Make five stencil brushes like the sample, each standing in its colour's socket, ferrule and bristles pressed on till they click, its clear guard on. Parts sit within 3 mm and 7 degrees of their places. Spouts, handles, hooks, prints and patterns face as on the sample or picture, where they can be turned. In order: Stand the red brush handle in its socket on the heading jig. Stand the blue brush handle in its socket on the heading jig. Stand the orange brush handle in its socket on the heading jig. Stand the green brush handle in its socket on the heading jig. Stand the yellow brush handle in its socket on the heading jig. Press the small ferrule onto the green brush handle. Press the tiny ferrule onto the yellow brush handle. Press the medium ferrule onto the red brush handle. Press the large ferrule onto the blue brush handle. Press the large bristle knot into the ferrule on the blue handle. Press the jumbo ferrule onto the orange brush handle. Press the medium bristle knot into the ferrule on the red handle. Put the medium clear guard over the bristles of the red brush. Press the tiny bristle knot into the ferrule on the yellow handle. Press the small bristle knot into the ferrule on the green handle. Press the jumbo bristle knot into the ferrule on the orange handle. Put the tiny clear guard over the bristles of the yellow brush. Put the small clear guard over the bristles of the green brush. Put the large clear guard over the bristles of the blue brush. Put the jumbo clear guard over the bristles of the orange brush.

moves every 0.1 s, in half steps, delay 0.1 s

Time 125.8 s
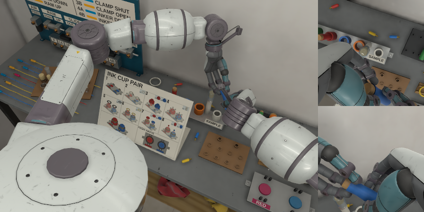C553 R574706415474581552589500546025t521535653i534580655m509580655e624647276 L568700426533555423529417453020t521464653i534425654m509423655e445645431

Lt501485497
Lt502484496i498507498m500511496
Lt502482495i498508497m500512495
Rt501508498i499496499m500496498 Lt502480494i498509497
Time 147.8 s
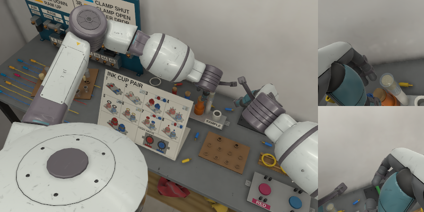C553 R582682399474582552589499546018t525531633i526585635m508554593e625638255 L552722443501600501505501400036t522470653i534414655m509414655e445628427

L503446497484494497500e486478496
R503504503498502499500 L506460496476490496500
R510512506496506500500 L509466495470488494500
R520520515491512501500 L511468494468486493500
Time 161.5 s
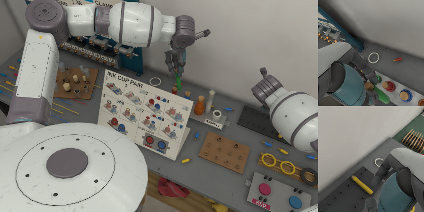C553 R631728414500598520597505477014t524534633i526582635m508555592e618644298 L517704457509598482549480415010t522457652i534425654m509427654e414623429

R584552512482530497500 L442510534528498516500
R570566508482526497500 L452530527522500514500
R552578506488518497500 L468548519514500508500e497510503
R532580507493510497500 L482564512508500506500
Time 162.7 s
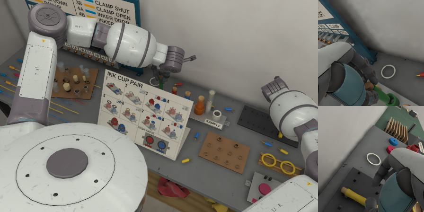C553 R648751416504600506590499457014t524534633i526582635m508555592e611657315 L506725464499600500551500414010t522457652i534425654m509427654e414630431

L500502500
R500502500 L502508501503500499500
L506516502506500500500
L504522502
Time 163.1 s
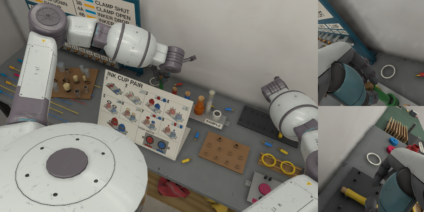C553 R648751416504600506590499457014t524534633i526582635m508555592e611658315 L506727464500600501550501414010t522457652i534425654m509427654e414631431

R500502500 L502522501
R502514501 L500526500
R500530500 L500528500
R500548500 L500530500e506508502
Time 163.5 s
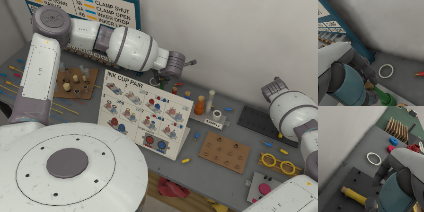C553 R648754416503600506590500457014t524534633i526582635m508555592e611659316 L507732464499600503550503414010t522457652i534425654m509427654e416634432

R503556499e494526515 L499530502
R503550499 L500528500
R501534503500500500500 L500522500
R498520499
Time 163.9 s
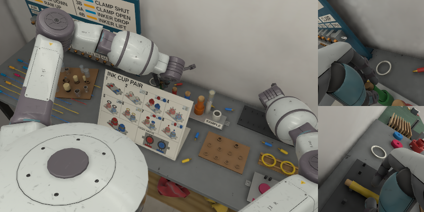C553 R648763416503600506590500457014t524534633i526582635m508555592e610664318 L507737465499600503551503414010t522457652i534425654m509427654e418636432

L500504500
R500500500
L500504500
hold
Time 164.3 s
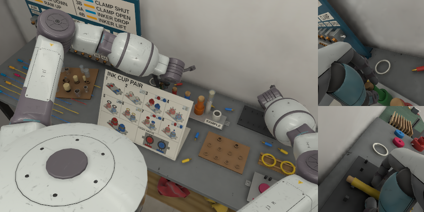C553 R648765415503600506590500457014t524534633i526582635m508555592e610665318 L507738465499600503550503414010t522457652i534425654m509427654e418636433

hold
Rt499502500i500497500 Lt501492498i499505499m500504499
Rt500504500i501496500 Lt500500501i500501500m500501500
Ri501496500 Lt500501500i500499500m500499500
Rt500503500i500496500
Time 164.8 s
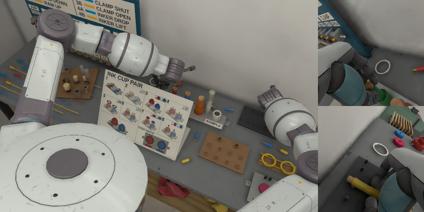C553 R648765416503600506590500457009t524537633i527578635m508555592e610665318 L506738465499600503550503414013t522459653i534424655m509427654e418636433

Rt500502500i500496500 Lt500500499i500499500m500498500
Rt500502500i500496500 Li500499500
Rt500502500i501496500 Lt500502500i500497500m500497500
Rt500503500i501496500 Lt500503500m500497500
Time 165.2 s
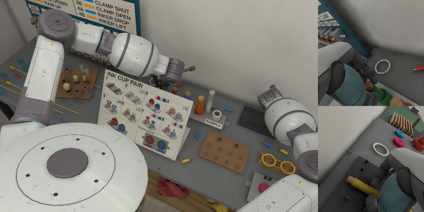C553 R648765416503600506590500457005t524539633i527574635m508555592e610665318 L506739465499600503550503414016t522460653i534422655m509425654e418636433

Rt500499500i500499500 Lt500502500m500498500
Rt500502499i500498499m500500499 Lm500498500
Rt500504498i500497498m500499496 Lt500501500i500501500m500498500
Ri501496498
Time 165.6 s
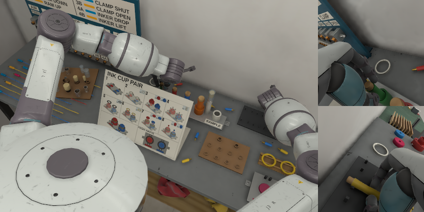C553 R648765416503600506590500457004t524540633i527573635m508554591e610665318 L506739465499600503550503414020t522462653i534421655m509422654e418636433

R500498500t501506498i501495498m500500496 L500492500t500502501
R500492500m500500496 L500478500
R500482500m500500496 L500456500i500499500
R500470500i501495498m500500496 L501434498e488466493
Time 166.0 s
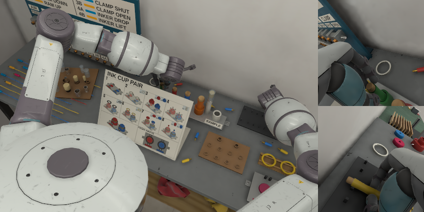C553 R648764416503600506590500457003t524541633i527573635m509554585e610664318 L507734465499600503550503414022t521464653i534421655m509421654e416635432

R498452499m500500496 L507420494496500498500
R494430498 L517410490491500496500
R480422496502494501500m500500497 L532424481483500493500e495470491
R461416499508486501500 L549434475477502488500e508474492
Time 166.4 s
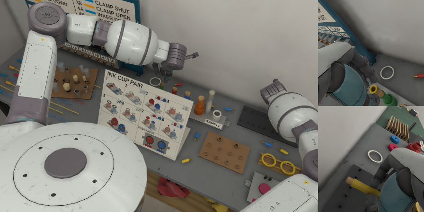C553 R645748416503600508592500460003t524541633i527573635m509554581e612656314 L512716461503600495550494414023t521464653i534420655m509421654e414627430

R442424498513480501500m500501498 L561450467471502486500
R426438499515474500500 L567458465469500485500
R413452500517470501500 L568468463468500484500
R407460500519468501500 L569470464467500482500e524514504
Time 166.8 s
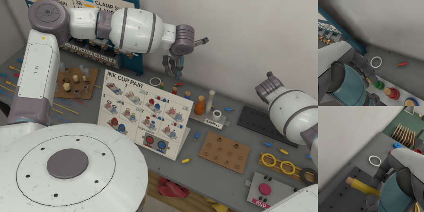C553 R632737416502598518597503475003t524541633i527573635m509555579e617648303 L524708454512596476548473417023t521464653i534420655m509421654e419627430

R407460500521468502500 L569470464467500482500e527512503
R405462499521468502500 L568470463467502482500e527512503
R405460499521466502500 L568470461467502482500
R407462500521466502500 L568470461466500483500
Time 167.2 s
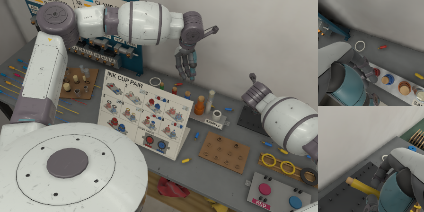C553 R612727417496595532600505499003t524541633i527573635m509555579e620644292 L539701445524585454543448426023t521464653i534420655m509421654e425630431

R407466500520466504500 L568474463466500483500
R406462502520468504500e508490464 L569472464467500482500
R409462501521468502500 L564474466470500483500
R407462500521466502500 L557478468473500487500
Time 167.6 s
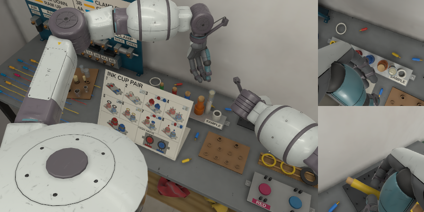C553 R593719417486589544597504523003t524541633i527573635m509555579e622642285 L554694437533569435535428441023t521464653i534420655m509421654e433635431

R413466500519468501500 L543486475477500488500
R423466502517472501500 L531488483484500491500e517514501
R438474502514478502500e504500486 L518492493492500494500e509502499
R456484501510484502500 L508496497
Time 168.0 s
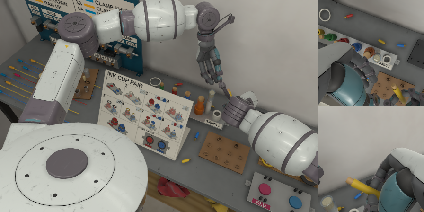C553 R576712417477583550591500542003t524541633i527573635m509555579e623644282 L561692432536559428531419450023t521464653i534420655m509421654e438639431

R476486501506490502500
R489498500
R500502500502498501500
R502502501
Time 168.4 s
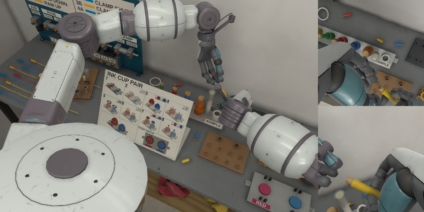C553 R573710417474582551589499546003t524541633i527573635m509555579e623643281 L561691432537558428530419450023t521464653i534420655m509421654e437638431

hold
hold
L504512500496500498500
L510524498493498495500
L516534494492498494500
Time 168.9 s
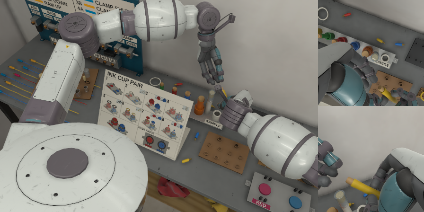C553 R573710417474582552589499546003t524541633i527573635m509555579e623644281 L562693432537557427530418451023t521464653i534420655m509421654e438641432

L517532490492498494500
L519528482
L517522475
L513516473
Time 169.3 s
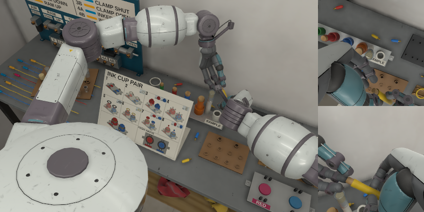C553 R573711418474582552589499546003t524541633i527573635m509555579e623644281 L566699429540552425528415456023t521464653i534420655m509421654e439645432

L509516478
L505510487
L502504496
hold
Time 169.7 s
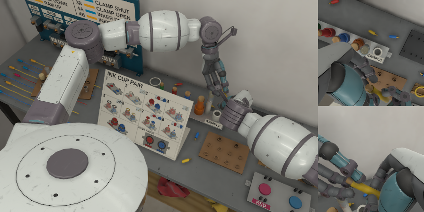C553 R573710417474582552589499546003t524541633i527573635m509555579e623644281 L567701425540552425528415455023t521464653i534420655m509421654e440646432

hold
Lt500497500i500502500m500501500
Lt500494500i500505500m500505500
Lt500494500
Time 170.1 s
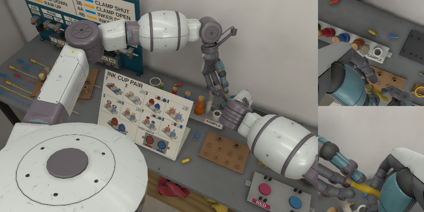C553 R573710417474582552589499546003t524541633i527573635m509555579e623644281 L567701425540552425528415455018t522461654i534422655m509422654e440646432

Lt500495500i499505500m500505500
Lt500495500i499505500m500505500
Lt500495500i500505500m500505500
Lt500500499i500501500m500502500
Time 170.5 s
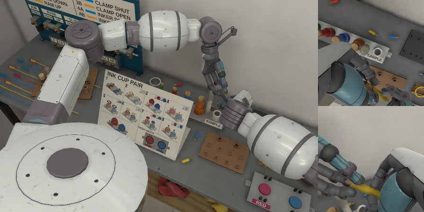C553 R573711417474582552589499546003t524541633i527573635m509555579e623644281 L567701426540552425528415455008t521457654i534428655m509428655e440646432

Lt501492497i499503498m500502498
Lt501485495i499506497m500505497
Lt502479493i498509497m499508496
hold
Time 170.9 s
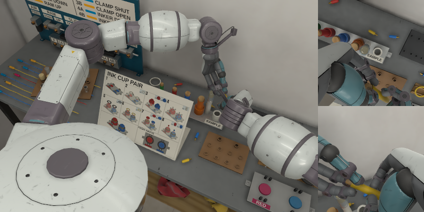C553 R573710417474582552589499546003t524541633i527573635m509555579e623644281 L567701425540552425528415455006t522454653i534428654m509429654e440646432

Lt502482494
Lt502483494i498510496
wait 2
R500500500t501503499i500497499
Rt500499500i500499500
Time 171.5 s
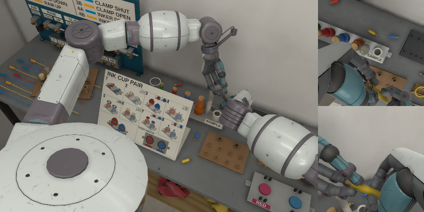C553 R573711417474582552589499546003t524541633i527573635m509555579e623644281 L567701425540552425528415455004t522454653i534428654m508430654e440646432

Ri500501500
hold
Rt500499500i500501500
Ri500501500
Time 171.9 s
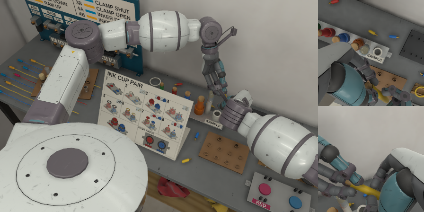C553 R573710417474582552589499546006t524539633i527575636m509555579e623644281 L567701425540552425528415455004t522453653i534428654m508430653e440646432

Rt500495500i499506500m500500501
Rm500499506
Rt500497500m500500507
Rt500501500m500500508
R502494496t500501500m500500507
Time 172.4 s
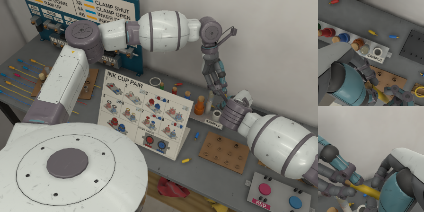C553 R573710417474582552589499546012t524535633i526580636m509554588e623644281 L567701426540552425528415455004t522453653i534428654m508430653e440646432

R505482489m500500506
R511466479 L494500504502500501500e494490500
R514454471499500502500 L481500509506498502500
R511456470500500506500 L464498519512496507500
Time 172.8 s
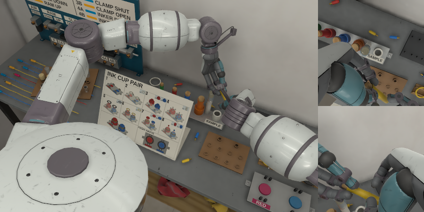C553 R575705414474581552589500546012t524536633i526580636m509554592e624641275 L566701427540554426529416454004t522453653i534428654m508430653e439645432

R500468474501500513500 L444498531519496512500
R492488484500500520500 L428498541523496516500t501484494i498511496m500506497e457460499
R486504492501498524500 L416500549526494520500e453454498
R479514498500498530500e503512484 L410498553528492521500e447454497
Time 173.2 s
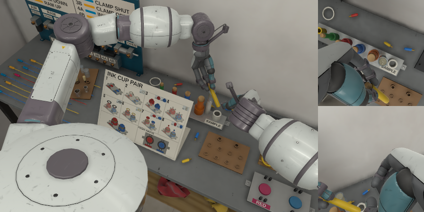C553 R573701410464577552588511546012t524536633i526580636m509555592e625642269 L552702435536569437539427443004t522453653i534428654m508430653e430637432

R476520496501500535500e504518484 L408500553530494521500e449460498
R474516495502500538500e503520482 L408498553530494521500e454462491
R474520494502498538500e505524478 L407502552531494524500e454466491
R474518495502498538500 L409500551532494522500e456470492
